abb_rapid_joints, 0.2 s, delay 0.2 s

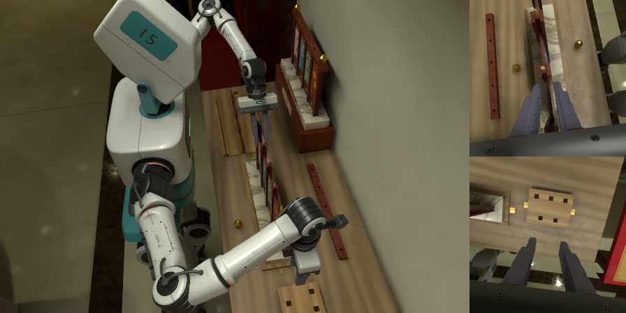R joints 128 75 -107 96 -78 109 18, 402 -450 1096, 0 0 -100, 6 -100 0, 40. L joints 120 46 -115 122 -65 53 -21, 379 72 1012, 3 -44 -90, -100 -6 0, 22. Torso joints 375. Base. Camera 261 -856 2029, 1 65 -76, 99 -9 -6
T_ROB_R: MoveAbsJ [127.6,75.1,-106.6,96.0,-78.1,108.6,18.0], vmax, fine, tool0;
T_ROB_R: g_MoveTo 39.7;
T_ROB_L: MoveAbsJ [120.0,46.3,-115.3,122.3,-65.0,52.6,-20.8], vmax, fine, tool0;
T_ROB_L: g_MoveTo 21.9;
Set_torso [375.2];
Set_base [0.0,0.0,0.0];

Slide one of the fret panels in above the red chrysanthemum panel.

T_ROB_R: MoveAbsJ [127.6,75.0,-106.6,96.1,-78.1,108.6,18.2], vmax, fine, tool0;
T_ROB_L: MoveAbsJ [128.1,50.9,-109.9,119.7,-54.2,64.1,-24.9], vmax, fine, tool0;
Set_base [-0.1,0.0,0.0];
